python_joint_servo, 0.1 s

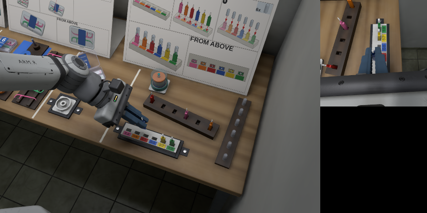R joints 39 11 126 -65 47 -58, 316 -393 81, -23 -66 -72, -93 36 -4, 5. Torso joints 384. Base. Camera -64 -426 741, 54 -2 -84, -10 -99 -3
arm.servo_j([0.676, 0.199, 2.203, -1.131, 0.813, -1.010])
arm.gripper.move(0.005)
torso.move(0.384)
base.move(0.000, 0.000, 0.000)

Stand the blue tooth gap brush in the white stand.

arm.servo_j([0.650, 0.238, 2.178, -1.066, 0.900, -0.980])
arm.gripper.move(0.000)
